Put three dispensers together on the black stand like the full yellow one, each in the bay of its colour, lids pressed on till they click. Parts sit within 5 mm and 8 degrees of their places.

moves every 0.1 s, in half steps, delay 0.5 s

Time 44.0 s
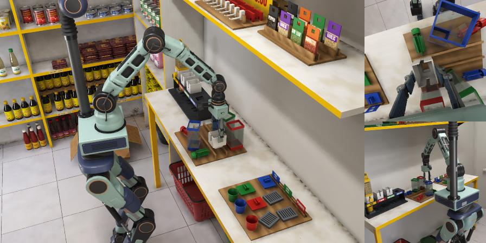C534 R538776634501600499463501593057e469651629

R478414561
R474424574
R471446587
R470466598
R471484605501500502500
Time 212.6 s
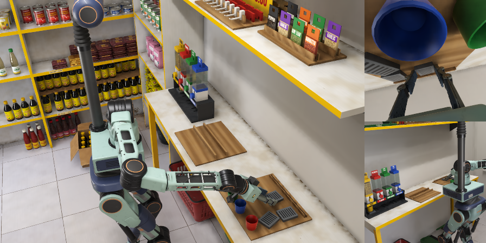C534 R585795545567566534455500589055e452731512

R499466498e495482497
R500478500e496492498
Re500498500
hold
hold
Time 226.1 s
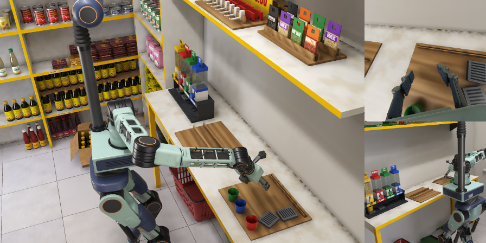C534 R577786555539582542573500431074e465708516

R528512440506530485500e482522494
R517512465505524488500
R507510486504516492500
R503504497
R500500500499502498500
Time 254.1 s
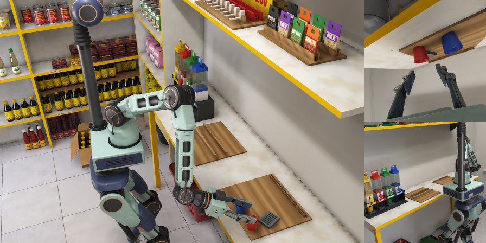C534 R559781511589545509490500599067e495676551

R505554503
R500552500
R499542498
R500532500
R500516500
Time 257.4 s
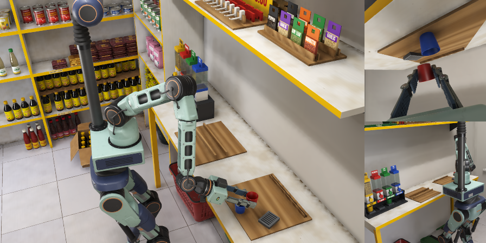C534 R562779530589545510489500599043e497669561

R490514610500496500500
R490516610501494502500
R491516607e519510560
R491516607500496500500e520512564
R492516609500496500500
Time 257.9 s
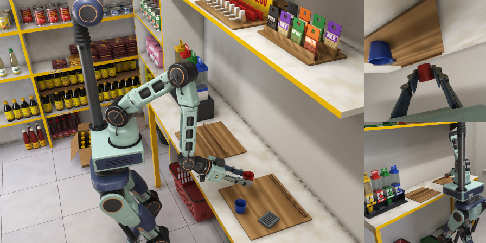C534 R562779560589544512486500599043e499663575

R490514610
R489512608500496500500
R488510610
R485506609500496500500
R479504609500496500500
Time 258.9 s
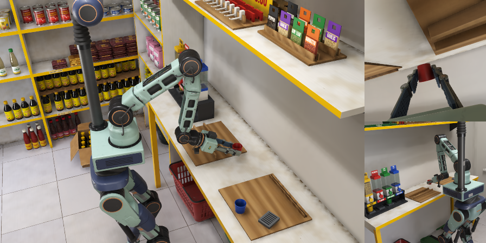C534 R557786620588545517481500598043e505668608

R437494590500496500500
R431494586502496499500
R426496580502496499500
R421498577500496500500
R418500574e468514555
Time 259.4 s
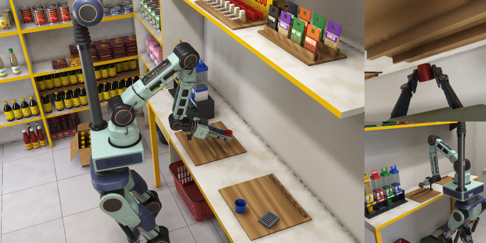C534 R547786648587545520478500598043e501668627

R417502572500496500500e468518555
R417502572e464520556
R418502574500496500500e461522556
R422504578501496502500e462522551
R430506582
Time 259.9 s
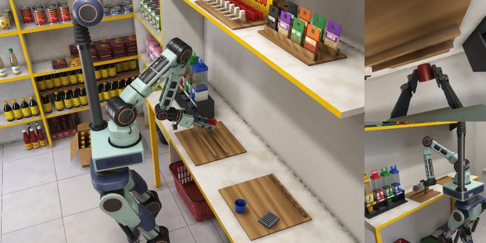C534 R528785671587544523475500597043e492670644

R438508591500496500500
R445506596500494500500
R453506600e467528535
R460506602500496500500e473534533
R464506603
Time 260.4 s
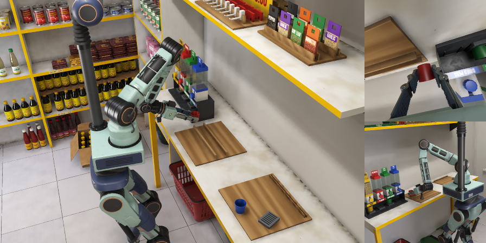C534 R508785689586545525473500596043e483676659

R465506605503496500500
R465506605503494500500
R467506606
R470506604500494500500
R473508601
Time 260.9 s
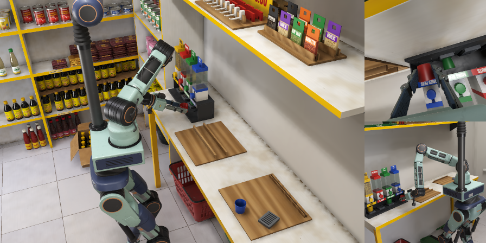C534 R492787717585545527470500595043e473683671

R487508581501494502500e477540519
R499506561e491530511
R506502532
R503500510502496499500
hold
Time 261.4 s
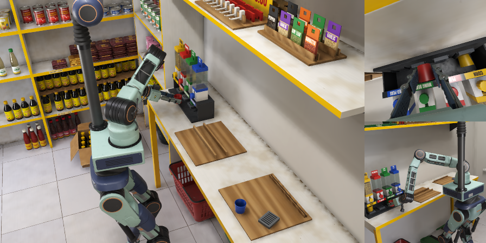C534 R483789746585545529468500595043e462693680

hold
R508500504
R517500504
R532502510
R543502516
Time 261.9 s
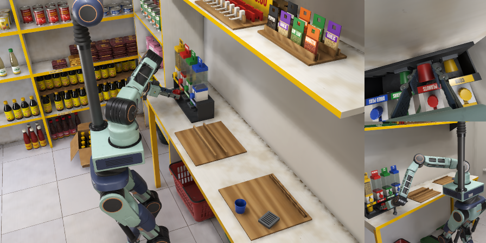C534 R481790759584545531466500594043e458700683

R548502520
R549502519
R544500515
R537500513
R522502510
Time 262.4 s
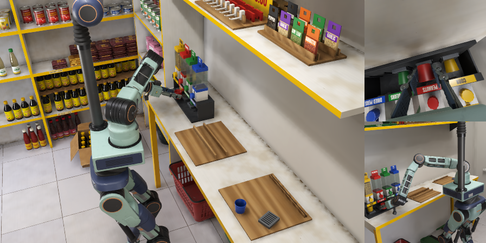C534 R485790760584544532465499594043e459700682

R512502505
R504502502
R501502502
R500502500
hold
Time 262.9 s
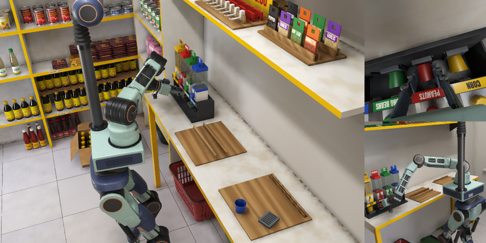C534 R497791765584545532465499594043e463702681

hold
hold
R500502500500500500517
hold
hold
hold
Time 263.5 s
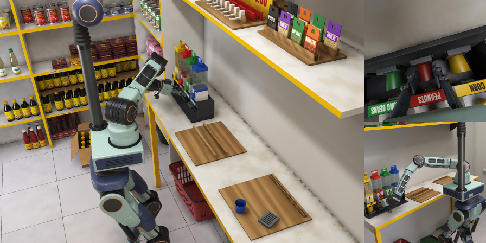C534 R499791766584544532465499594043e464703681

R486496496
R464492486
R444490479
R435488476
R446490467e492484499
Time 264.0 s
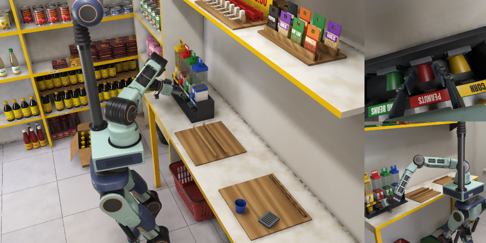C534 R499792766584544532465499594060e464703681

R469492453498500501500
R496496436498498504514
R515496415498496504500
R527496402498496504500
R532496395
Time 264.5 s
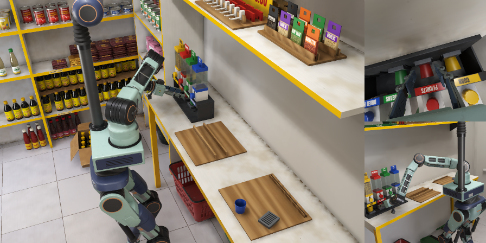C534 R487789761584544532464499593060e460699682

R535498395497498503500e545458460
R535498395497498503500e545462457
R536498394497498503500e539462457
R535500395497498503500e535466458
R539500397498498504500e537468454
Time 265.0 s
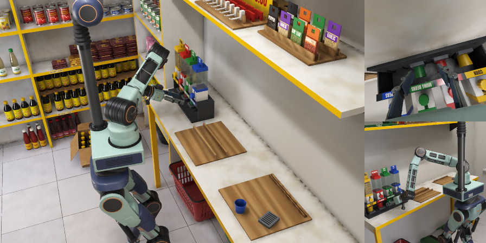C534 R487788740581547535461499592074e467688676

R544498400498498504500e537470451
R554498405497498503500e539472447
R563500410497496503500e541472440
R575502421498496504500e541472431
R583500431497496505500e538470424
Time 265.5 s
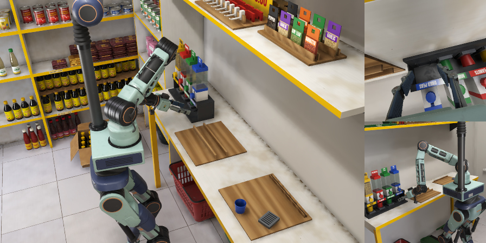C534 R495787714579550537458499591074e478677664

R588500437495496504500e535472421
R589500441497496503500
R588500437498496504500
R581500429498496504500
R571498420498496504500
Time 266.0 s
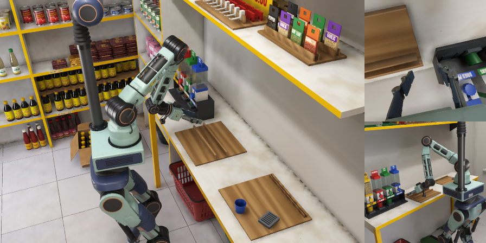C534 R513787688575553539454499589074e489669648

R558498410497496503500
R547498400497496503500
R534500398498496504500
R528498396498496504500
R523498394500496503500
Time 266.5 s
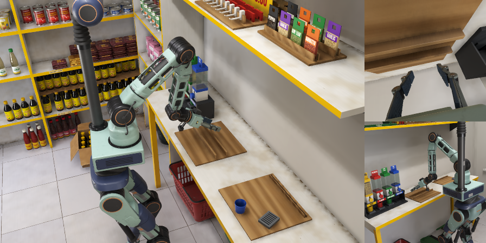C534 R536787669571557541450499587074e497662626

R522498395498496501500
R525500396497494503500
R525498396
R526498394498496504500
R528498396498496504500
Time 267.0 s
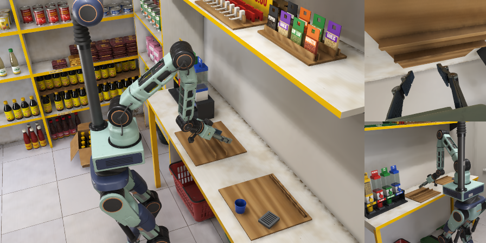C534 R546787642568560543447500585074e498658603

R529498395497496503500
R530498396497496503500
R532498395497496503500
R530498396497496503500
R529498397497494503500
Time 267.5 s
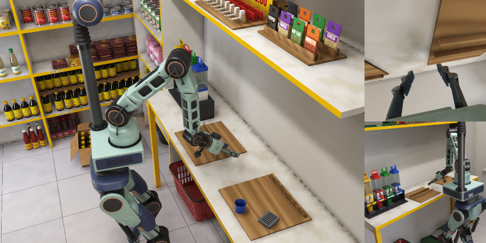C534 R552786616564562545443499582074e494656582

R529498395497496503500
R529498395497496503500
R528498393497496503500
R528498393498496501500
R528498396498496501500
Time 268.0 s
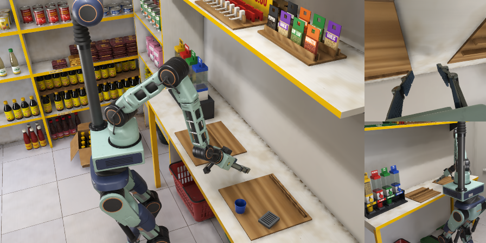C534 R560786587561565546440500580074e490658567

R526500394497498503500
R525500396497498503500
R522500393497498500500
R522504393497498500500
R523506394497498503500
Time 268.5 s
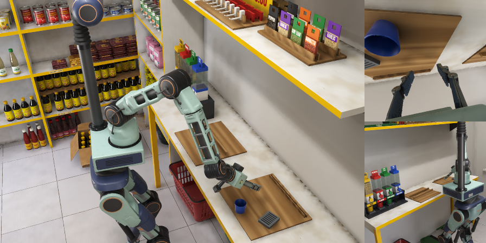C534 R568785555556568547436500577074e491665558

R521512410497496503500
R516518432
R509516458497498500500
R505508481
hold
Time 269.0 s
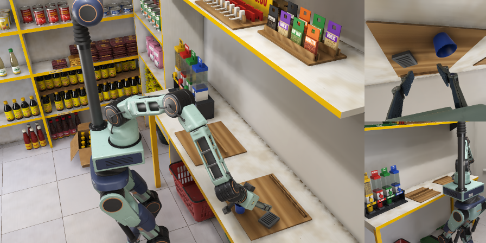C534 R573786526553570548434500575074e495679548

hold
hold
R501512504499502498500
R502526506
R501530504
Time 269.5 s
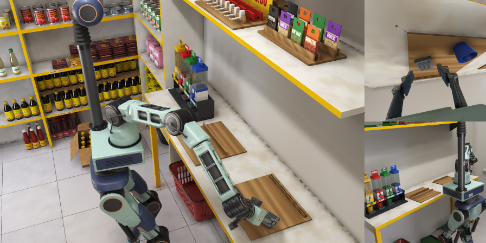C534 R576789513550572548431499573074e496694541

R500524500
R500512500
R500504500
hold
R500500500500500500474
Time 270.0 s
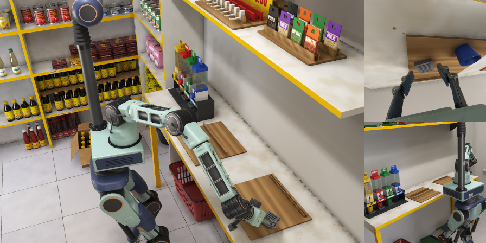C534 R576792514551572547432500573074e496695541

hold
hold
hold
hold
hold
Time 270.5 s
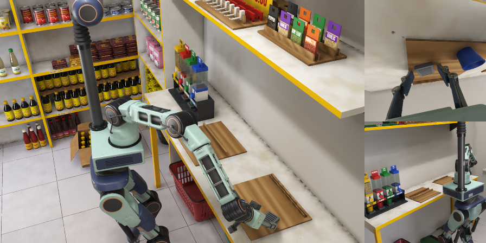C534 R576795514552572547432501574074e497697540

R500498500499500498492
R500490500
R500478500500500500500
R500468500
R500466500
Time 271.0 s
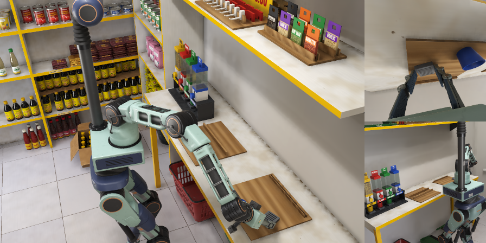C534 R576795514552571547432500574055e497697540

R500478500
R500492500
hold
hold
R494490524500502500500e493466511
